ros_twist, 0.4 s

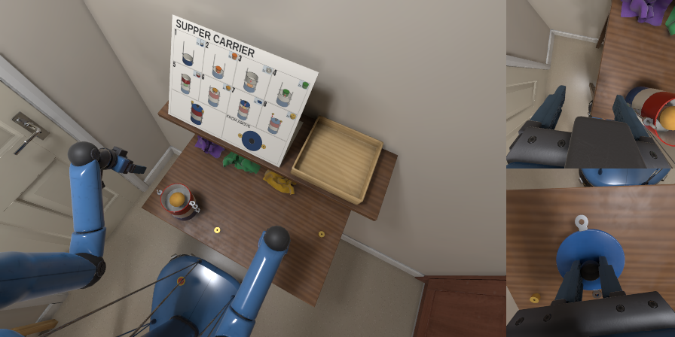R 427 -215 79, 4 -2 -100, -16 99 -3, 29. L 424 378 193, 33 0 -95, 0 -100 0, 80. Base. Camera 293 -184 1037, 36 17 -92, 47 -88 2

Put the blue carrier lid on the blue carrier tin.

right_twist: {linear: {x: 0.014, y: 0.106, z: 0.089}, angular: {x: -0.07, y: -0.15, z: 0.62}}
right_gripper: {position: 0.000}
left_twist: {linear: {x: 0.000, y: 0.000, z: 0.000}, angular: {x: 0.00, y: 0.00, z: 0.00}}
left_gripper: {position: 0.080}
cmd_vel: {linear: {x: 0.000, y: 0.000}, angular: {z: 0.000}}
